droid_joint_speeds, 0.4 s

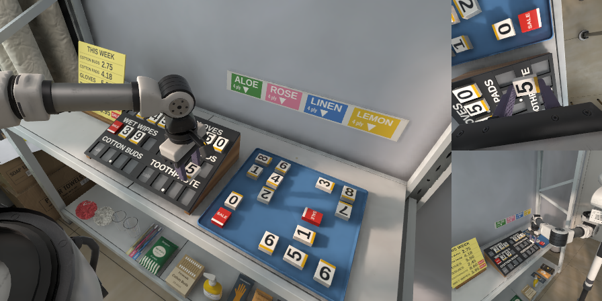R joints -84 101 93 125 89 77 52, 635 151 104, 12 3 -99, -99 5 -12, 45. Torso joints 576. Base. Camera 277 -149 567, 66 36 -66, 50 -87 2

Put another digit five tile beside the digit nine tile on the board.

[-0.29, -0.08, -0.03, -0.47, 0.02, -0.09, 0.70, 0.65, 0.002, 0.000, 0.000, 0.000]
